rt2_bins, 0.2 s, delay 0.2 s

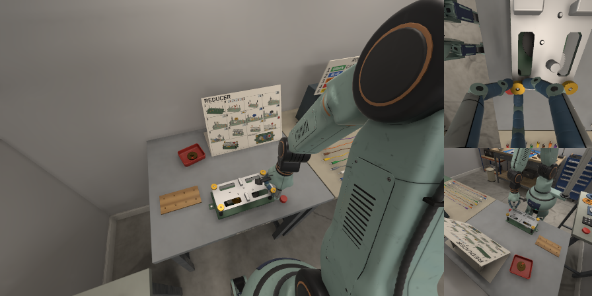R 326 -63 86, 0 0 -100, 93 -36 0, 19, tips 0 -18 146, 15 9 146, -14 9 146. Base. Camera 46 197 715, 64 -11 -76, -17 -99 0

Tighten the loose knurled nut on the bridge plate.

0 128 128 128 128 128 37 248 128 128 128 128 128 128 128 128 128 128 128 128
